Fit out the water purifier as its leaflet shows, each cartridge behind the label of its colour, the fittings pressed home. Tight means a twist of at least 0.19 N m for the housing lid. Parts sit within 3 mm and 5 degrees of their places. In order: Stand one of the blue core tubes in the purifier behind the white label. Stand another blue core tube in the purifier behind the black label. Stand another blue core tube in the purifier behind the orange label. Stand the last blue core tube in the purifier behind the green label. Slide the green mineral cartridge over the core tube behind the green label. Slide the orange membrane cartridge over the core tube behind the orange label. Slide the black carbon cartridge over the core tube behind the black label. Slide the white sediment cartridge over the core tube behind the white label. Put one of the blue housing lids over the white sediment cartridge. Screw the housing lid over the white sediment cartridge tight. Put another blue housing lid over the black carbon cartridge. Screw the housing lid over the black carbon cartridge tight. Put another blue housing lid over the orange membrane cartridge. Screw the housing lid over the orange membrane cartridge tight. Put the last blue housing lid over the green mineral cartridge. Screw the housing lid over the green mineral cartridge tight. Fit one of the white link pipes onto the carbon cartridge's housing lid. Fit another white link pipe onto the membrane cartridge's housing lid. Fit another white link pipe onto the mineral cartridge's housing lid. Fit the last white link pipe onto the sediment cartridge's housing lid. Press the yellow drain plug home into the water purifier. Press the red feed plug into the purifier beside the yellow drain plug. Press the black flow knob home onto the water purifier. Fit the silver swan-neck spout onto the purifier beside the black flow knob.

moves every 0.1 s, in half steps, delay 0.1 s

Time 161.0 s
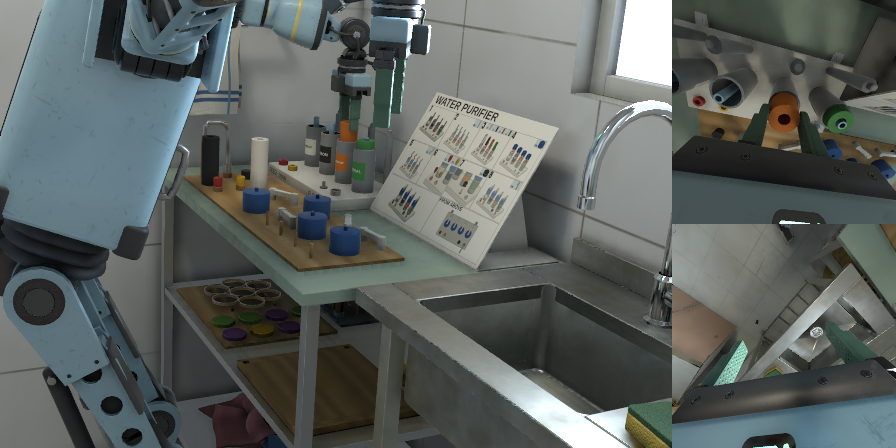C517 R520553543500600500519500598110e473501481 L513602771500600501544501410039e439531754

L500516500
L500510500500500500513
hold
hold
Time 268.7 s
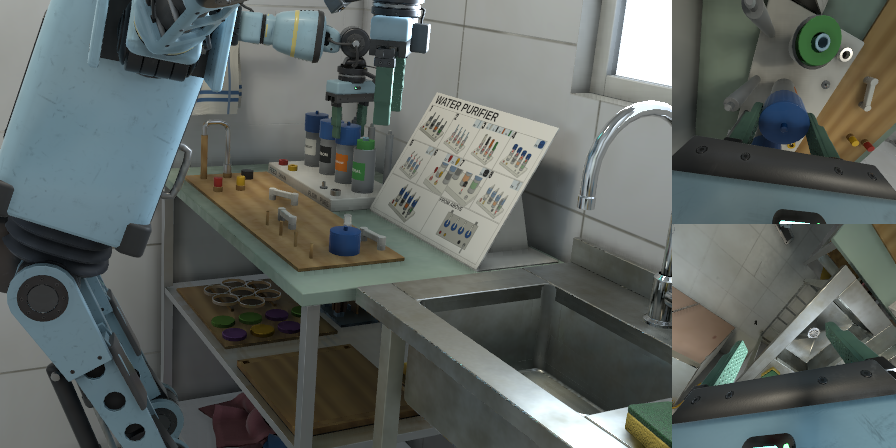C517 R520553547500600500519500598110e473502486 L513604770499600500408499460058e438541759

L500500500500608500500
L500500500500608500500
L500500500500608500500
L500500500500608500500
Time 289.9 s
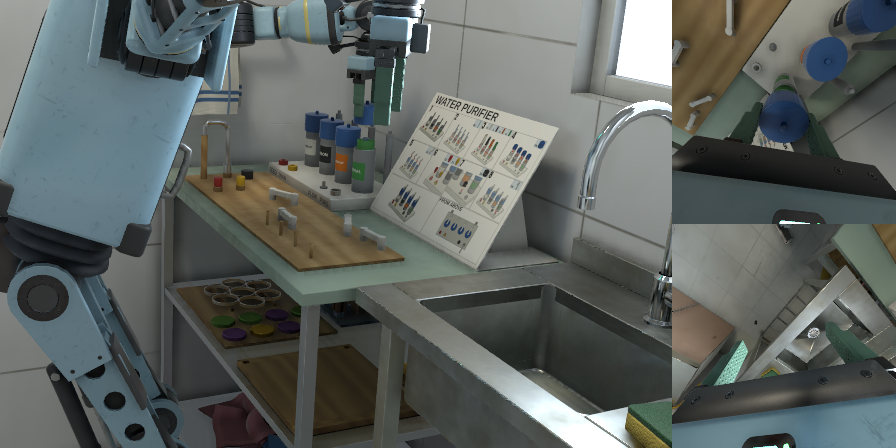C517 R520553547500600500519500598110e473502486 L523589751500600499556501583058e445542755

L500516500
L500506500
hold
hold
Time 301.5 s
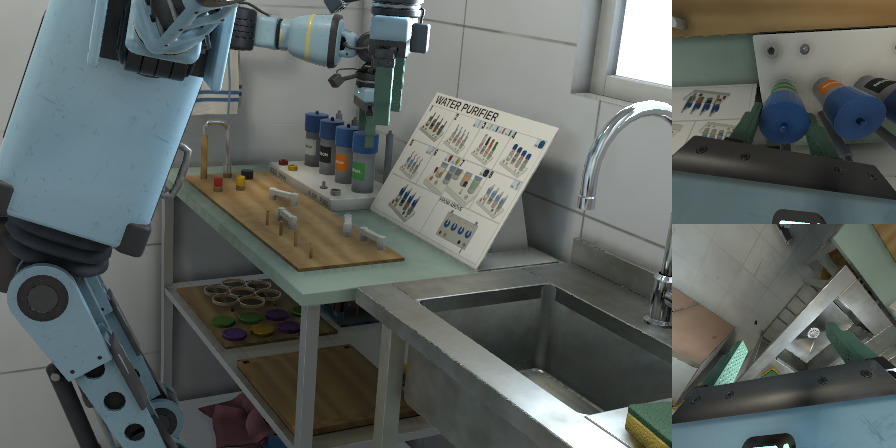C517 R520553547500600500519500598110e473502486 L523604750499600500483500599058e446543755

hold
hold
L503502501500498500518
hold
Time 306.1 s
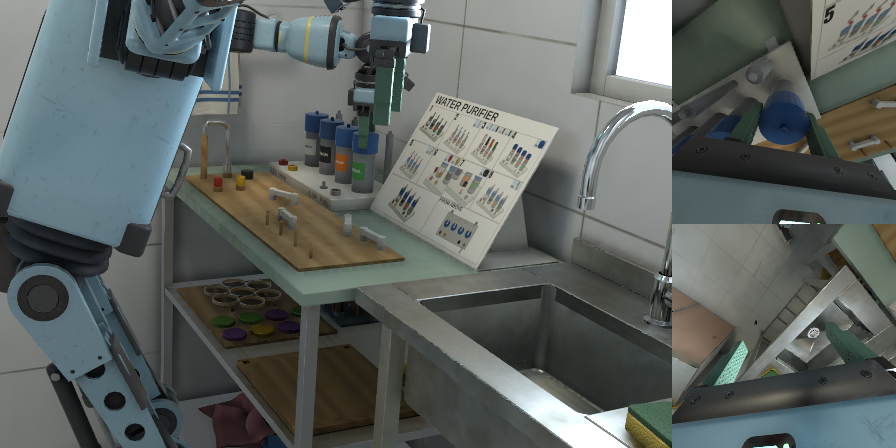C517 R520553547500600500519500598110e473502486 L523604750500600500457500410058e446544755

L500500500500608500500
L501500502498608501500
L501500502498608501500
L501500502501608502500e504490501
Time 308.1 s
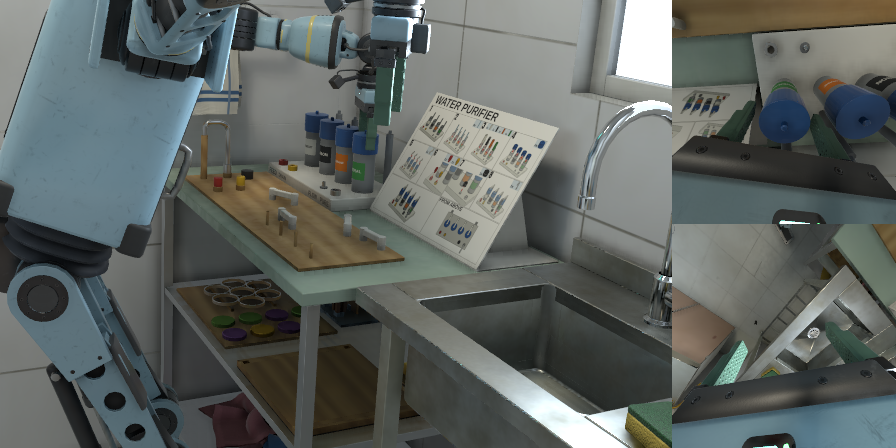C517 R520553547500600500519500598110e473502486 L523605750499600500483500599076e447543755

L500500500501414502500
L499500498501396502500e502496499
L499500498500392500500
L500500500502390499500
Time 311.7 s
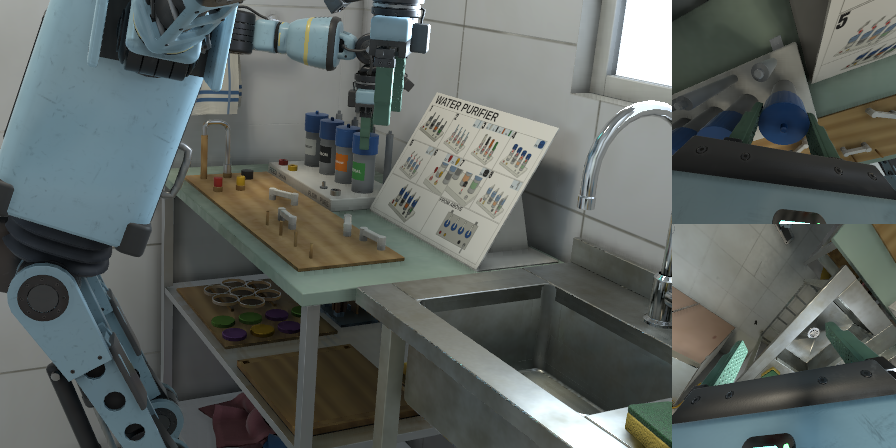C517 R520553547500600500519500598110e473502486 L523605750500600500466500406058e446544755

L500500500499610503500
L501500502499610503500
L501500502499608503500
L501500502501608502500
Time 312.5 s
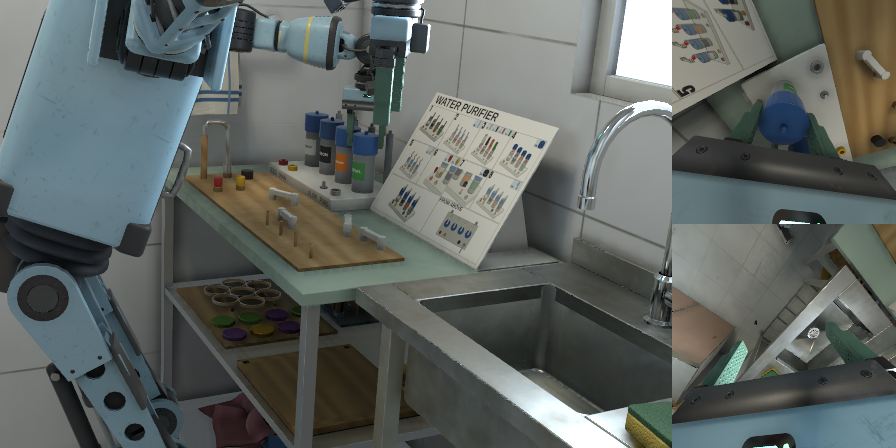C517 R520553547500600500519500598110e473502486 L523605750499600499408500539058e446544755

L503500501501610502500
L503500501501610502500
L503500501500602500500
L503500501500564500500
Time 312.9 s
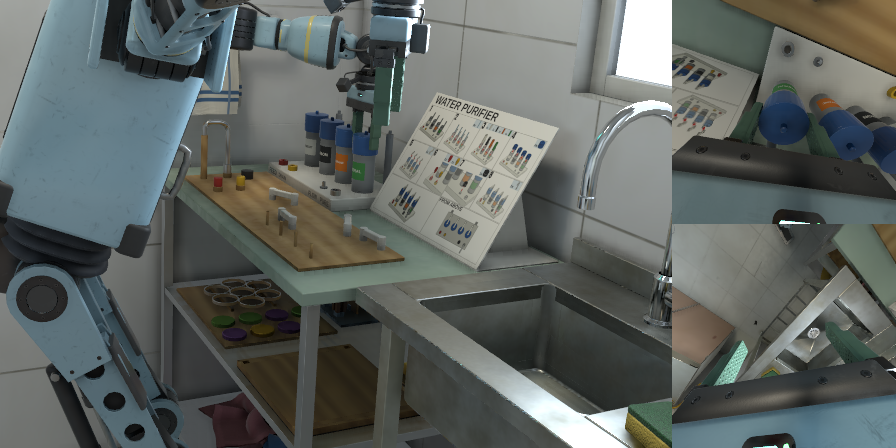C517 R520553547500600500519500598110e473502486 L523605750499600499464500593058e447543755

L502500499500528500500
hold
hold
L500500500500508500518
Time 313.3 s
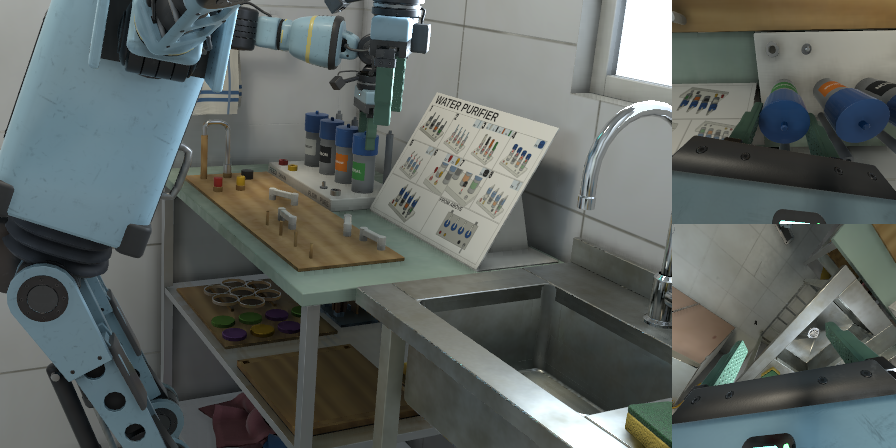C517 R520553547500600500519500598110e473502486 L523605750498600500480500598058e447543755

hold
hold
L498500501
hold
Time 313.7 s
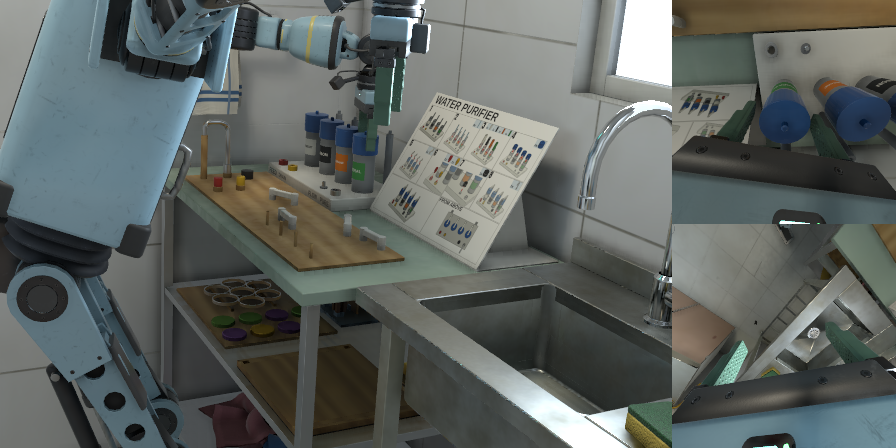C517 R520553547500600500519500598110e473502486 L523605750498600500483500598076e447543755

hold
hold
L500482500
L500464500
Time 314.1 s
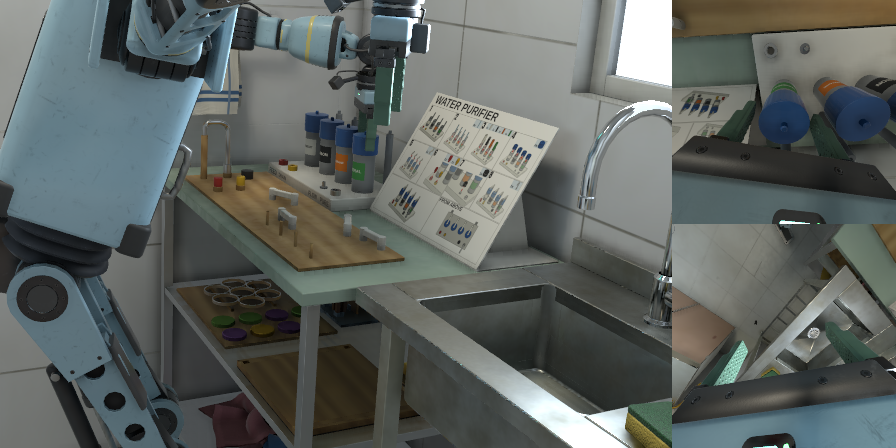C517 R520553547500600500519500598110e473502486 L523604750498600500483500599076e447542755

L501446497
L498440490500500500460
L495454468500492500460
L492478443500480500460
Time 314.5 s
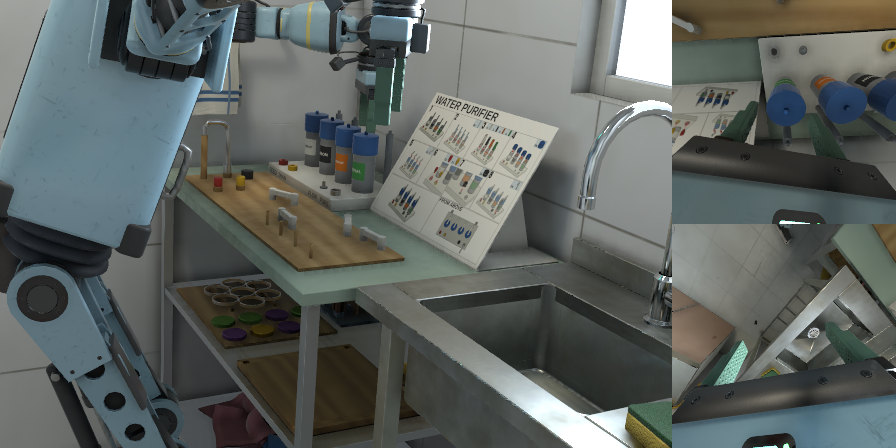C517 R520553547500600500519500598110e473502486 L523593747499600500481500598056e446538756

L489500417500458500472
L487514398500438500500
L487524392499428498500e512508493
L487526394499422498500
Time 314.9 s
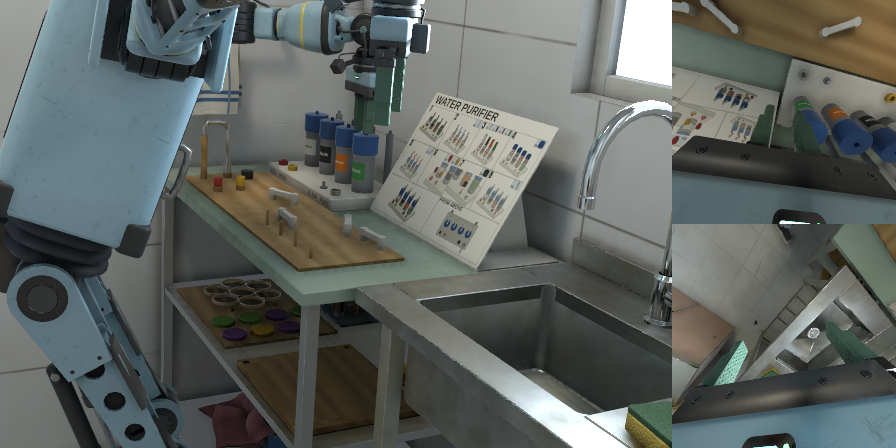C517 R520553547500600500519500598110e473502486 L520595727499600500443500582028e447540755

L486530397498420501500
L487536398498420501500
L489542398499422498500
L487552394499424498500
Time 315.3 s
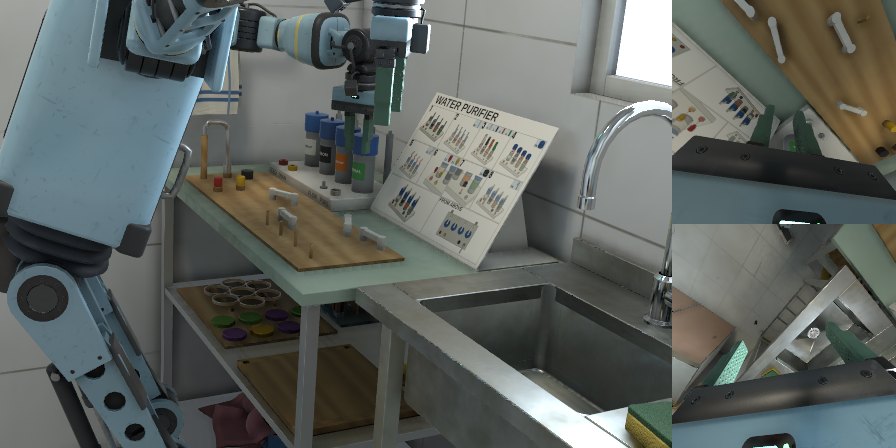C517 R520553547500600500519500598110e473502486 L516602704500600500407500537028e454545751

L487564405500436500500
L490574425500458500500
L495572451500478500500
L499558479
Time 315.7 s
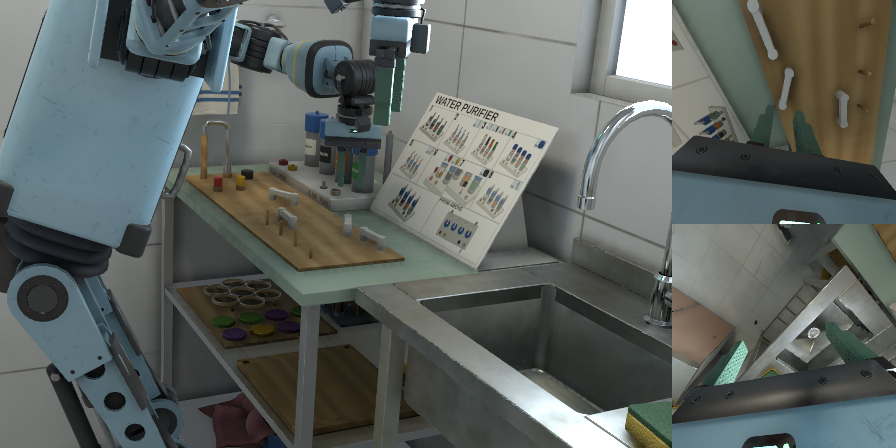C517 R520553547500600500519500598110e473502486 L513617688500600501400500503028e461555744

L499540496
L500522500
L500510500
L500504500
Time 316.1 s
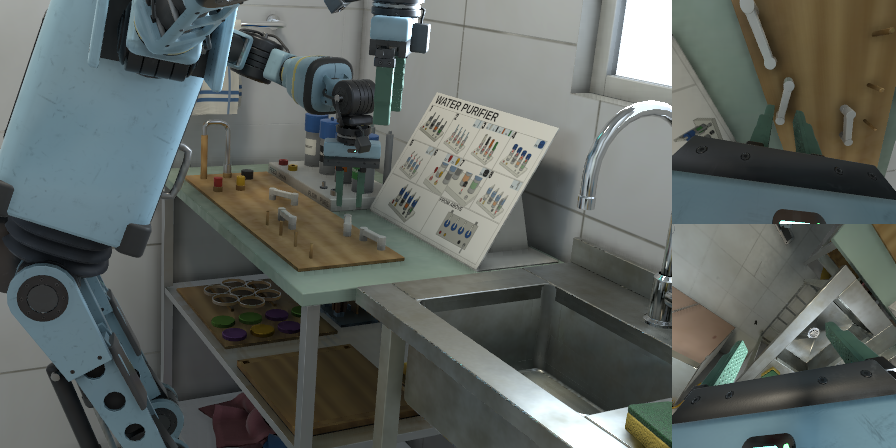C517 R520553547500600500519500598110e473502486 L513623687500600500400500503028e460557743

hold
hold
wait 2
L500518500
L500536500
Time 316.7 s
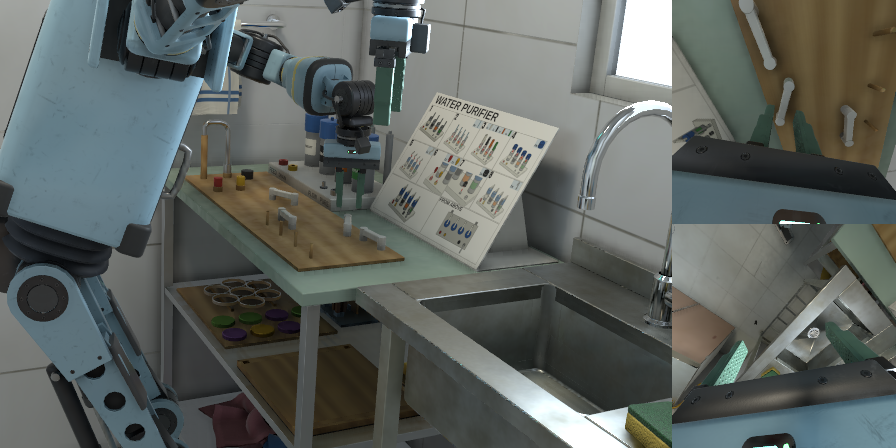C517 R520553547500600500519500598110e473502486 L513625687500600500400500503028e460558743

L500544500
L501538502
L500528500
L500514500
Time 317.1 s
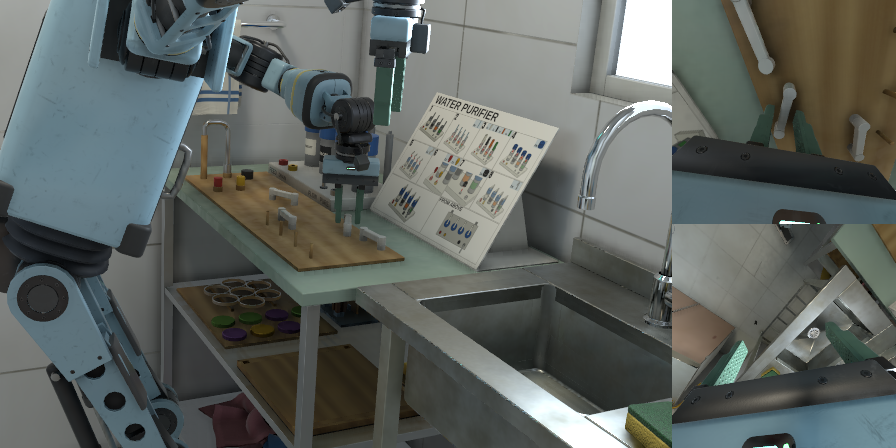C517 R520553547500600500519500598110e473502486 L513633687500600500400500503028e460562741

L500506500
hold
hold
L500500500498500501472
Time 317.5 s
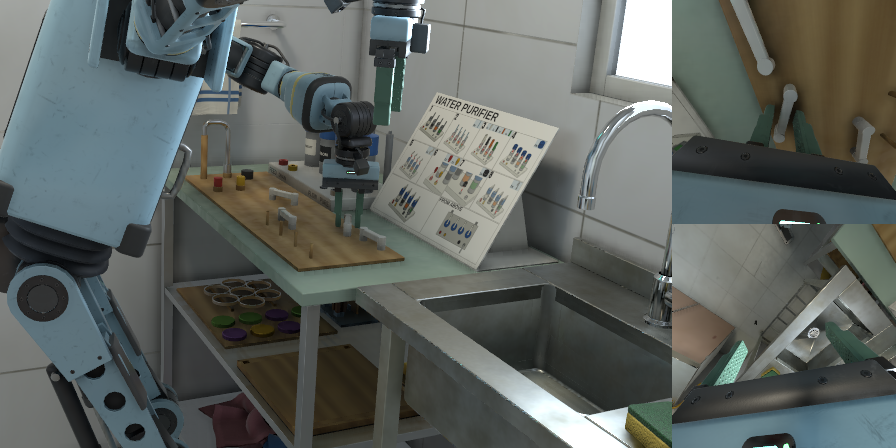C517 R520553547500600500519500598110e473502486 L513634687500600500400500503028e460562741

hold
L500500500
hold
hold
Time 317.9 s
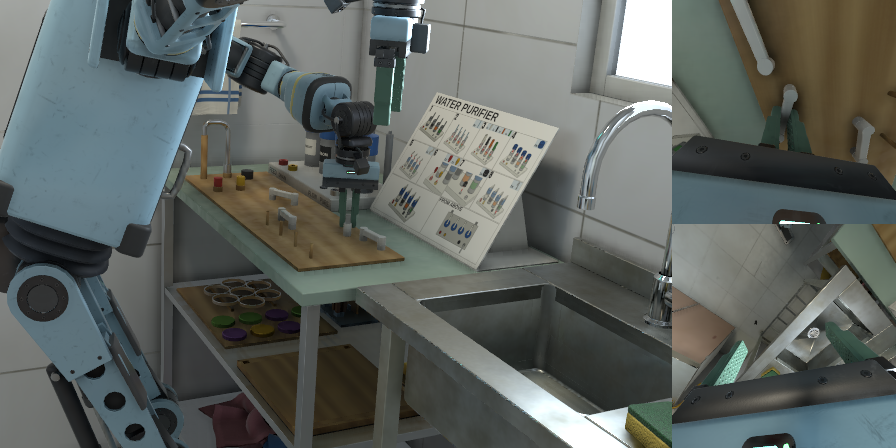C517 R520553547500600500519500598110e473502486 L513634687500600500400500503011e460562741

hold
L500480500
L499456504
L499428520500496500500e493458522
L497408539500490500500
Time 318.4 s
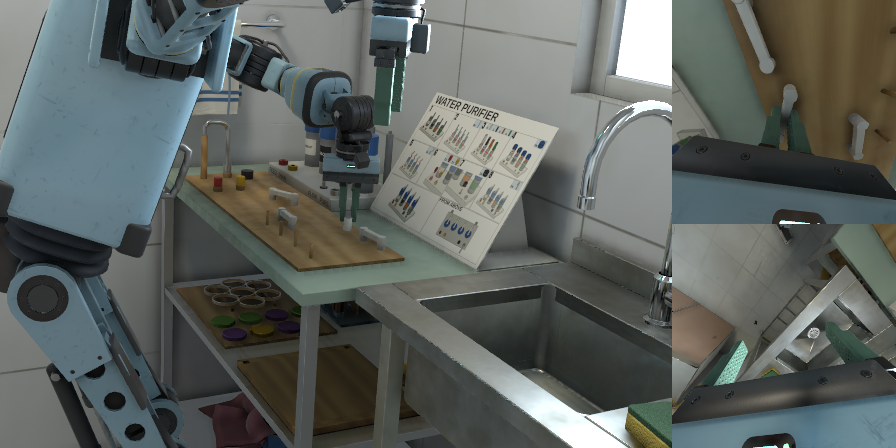C517 R520553547500600500519500598110e473502486 L513627688500600500400500502011e459557744

L496402565500476500500
L496410589500460500500
L495420604500446500500
L494430613501434502500
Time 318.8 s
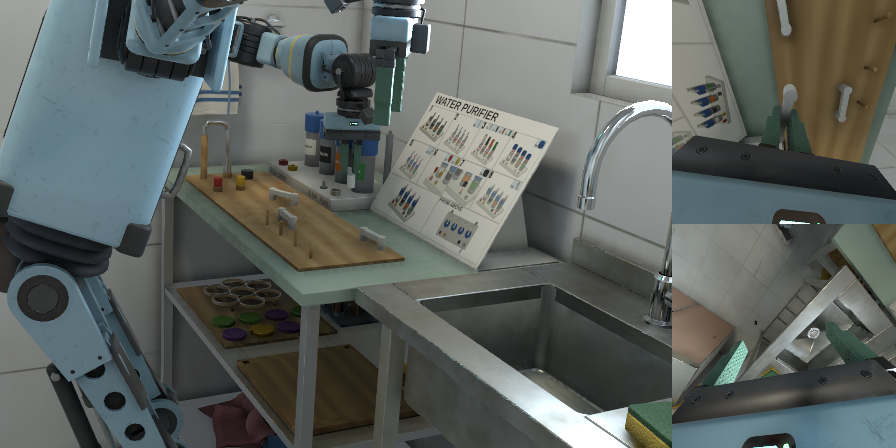C517 R520553547500600500519500598110e473502486 L513607704501600500402501480011e450547753

L493440617501424502500
L495446621500420500500
L494452624500418500500
L494454625500416500500
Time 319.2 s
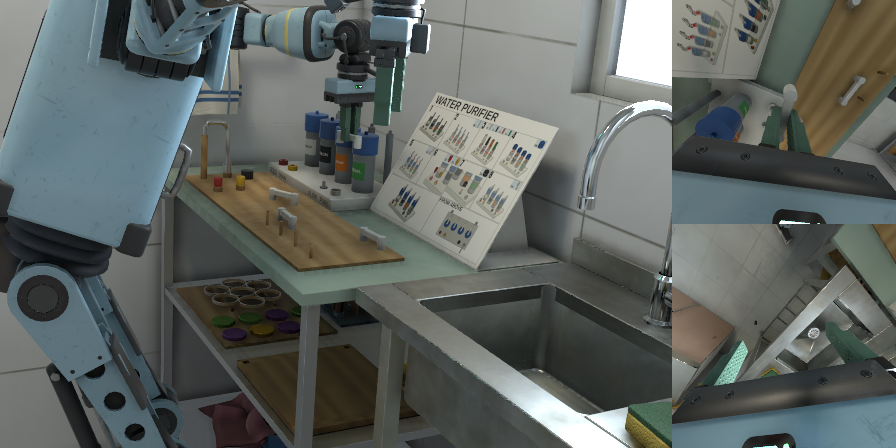C517 R520553547500600500519500598110e473502486 L512594730500600500429500429011e439541758

L494456625500416500500e470476511
L494456625500416500500e481476507
L495458627500418500500e491480503
L495462627500420500500
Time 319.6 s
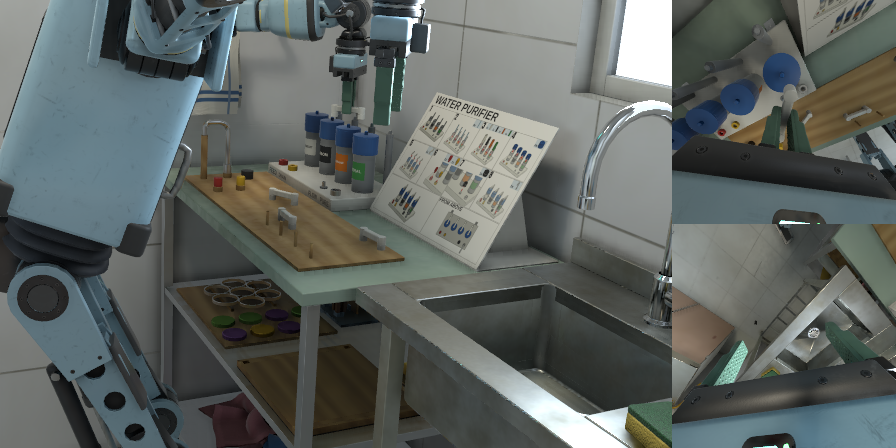C517 R520553547500600500519500598110e473502486 L512584757500600499486499401011e435536760

L495472627502426499500
L496482625502436499500
L496504606503458501500
L498526582503478501500
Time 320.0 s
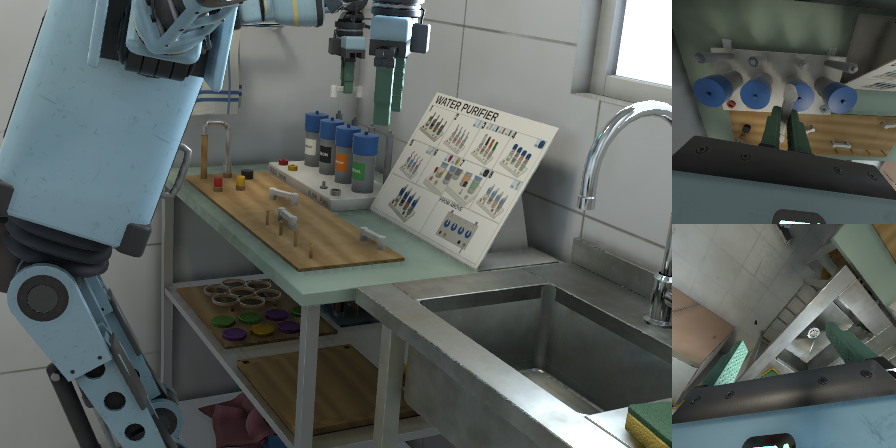C517 R520553547500600500519500598110e473502486 L511579785500600499537499407011e440534758

L501542549503490501500
L501548521502498499500
L501538504
L500520500
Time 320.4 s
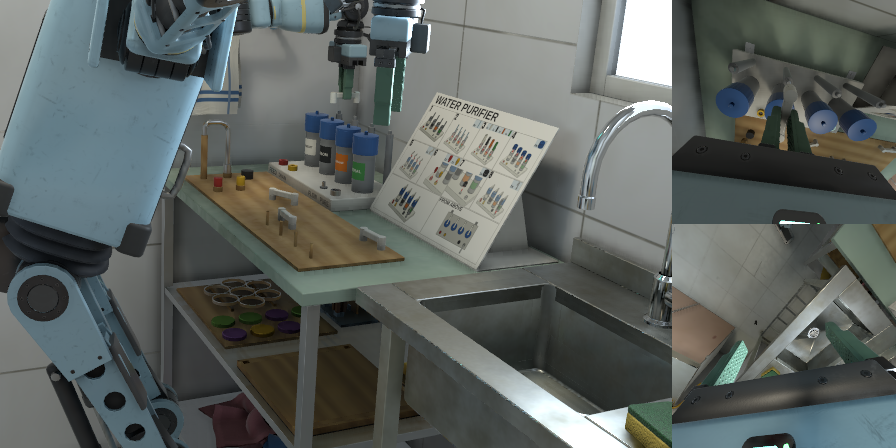C517 R520553547500600500519500598110e473502486 L511588794500600500544500410011e443537757

hold
L502502499
hold
hold
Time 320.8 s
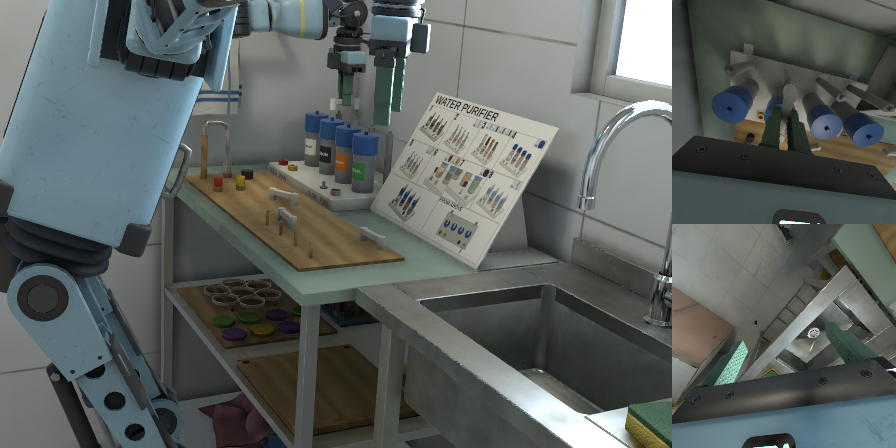C517 R520553547500600500519500598110e473502486 L511589794500600500543500410011e443537757

hold
L501514497
L501526497501498502500
L501530497
L500524500
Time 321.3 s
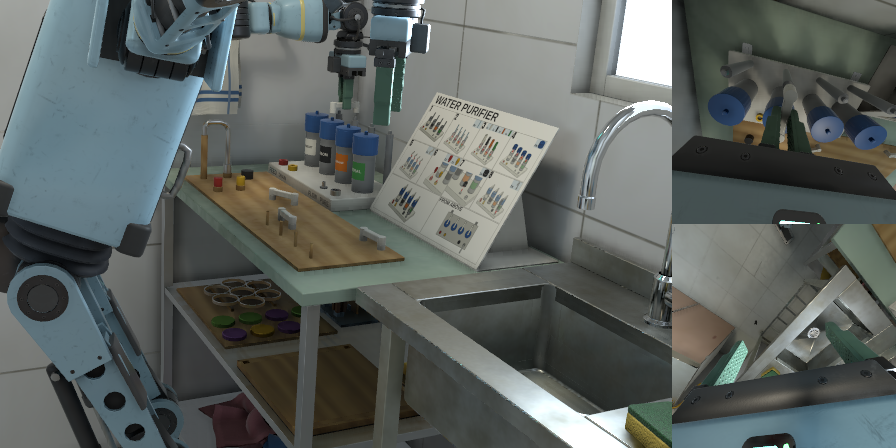C517 R520553547500600500519500598110e473502486 L511593793499600500544500410011e443539757

L500516500
L500518500
hold
hold
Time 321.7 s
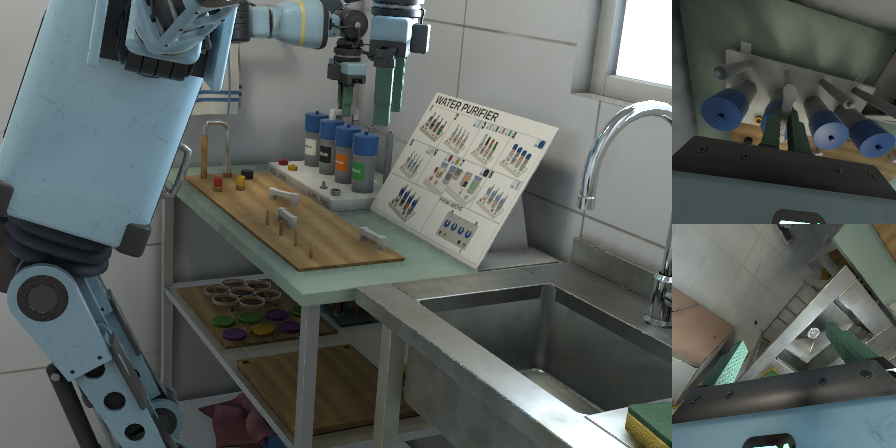C517 R520553547500600500519500598110e473502486 L511595793499600500544500410011e443540757

L500512500
L502518499
L502522499
L502524499
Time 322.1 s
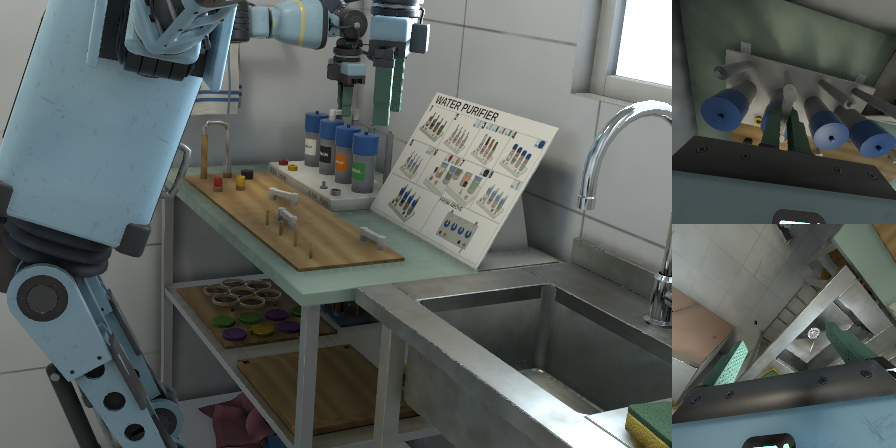C517 R520553547500600500519500598110e473502486 L511596793500600500544501410011e443540757

L502524499
hold
L502516499
L502508499
L502506499
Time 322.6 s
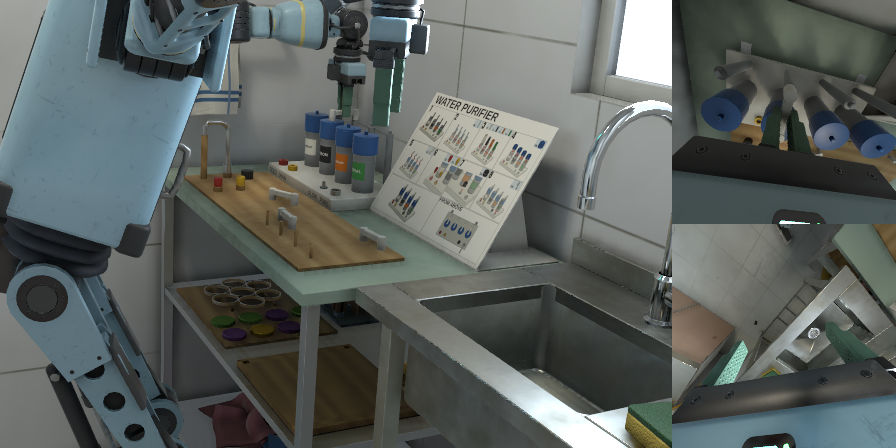C517 R520553547500600500519500598110e473502486 L511596793499600500544501410011e443540757

hold
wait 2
L502502499
L502498499
L502496499
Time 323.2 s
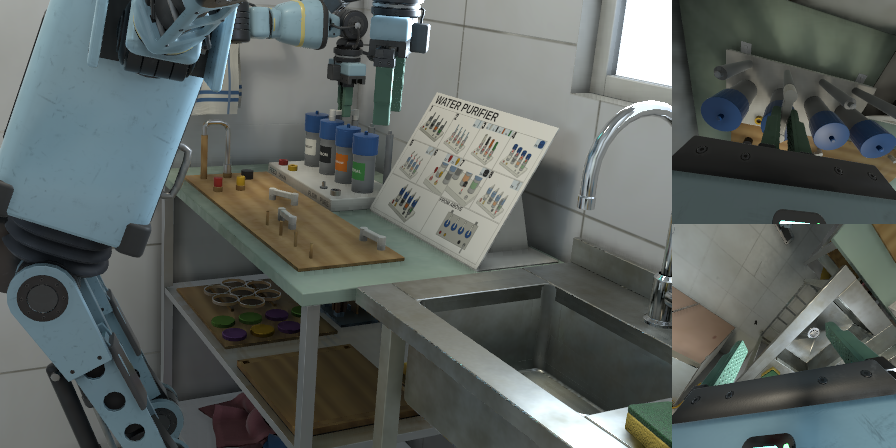C517 R520553547500600500519500598110e473502486 L511596793499600500544501410011e443540757

hold
hold
L502498499
L502500499500500500515
hold
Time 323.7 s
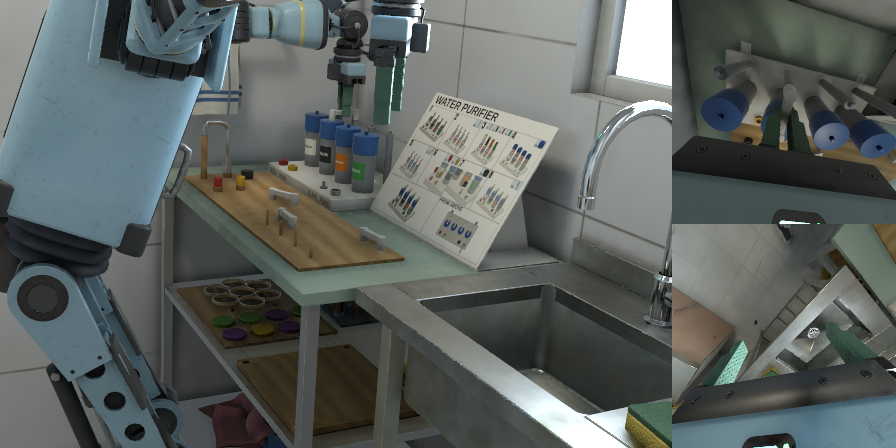C517 R520553547500600500519500598110e473502486 L511596793499600500544500410021e443540757

L500502500
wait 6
L500502500
hold
hold
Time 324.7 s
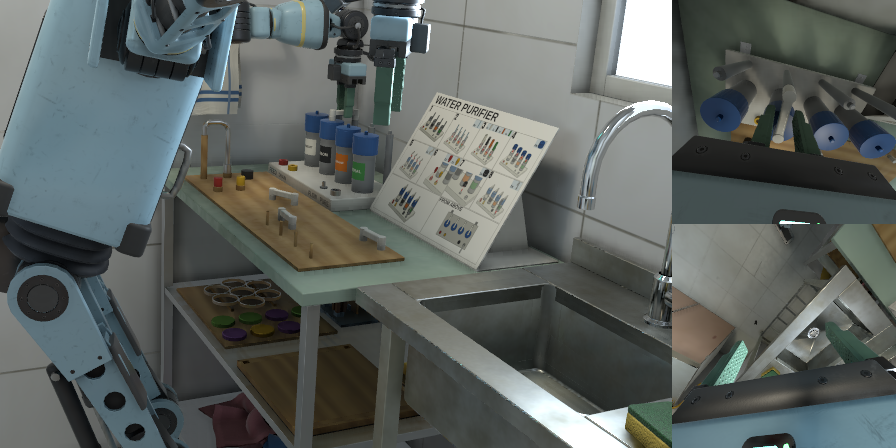C517 R520553547500600500519500598110e473502486 L511596793499600500544501410026e443540757

hold
L499484498
L499466496
L493456492502502499500
L487456481500504500503
